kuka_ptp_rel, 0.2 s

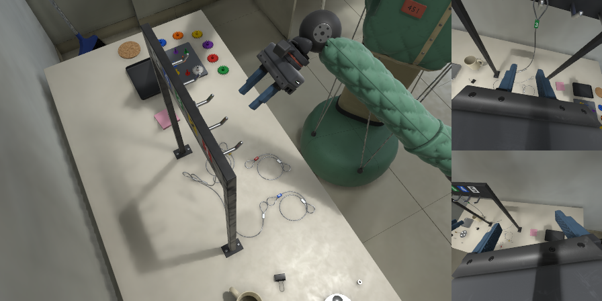R joints 69 119 -33 123 94 -67 -150, 457 -686 682, 78 -22 -58, -26 -97 2, 110. L joints 80 0 -63 101 -142 87 49, 732 -338 492, 66 -46 -59, -59 -81 -3, 40. Torso joints 653. Camera 1186 -154 1170, -40 -22 -89, -45 89 -3

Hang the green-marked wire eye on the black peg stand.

END
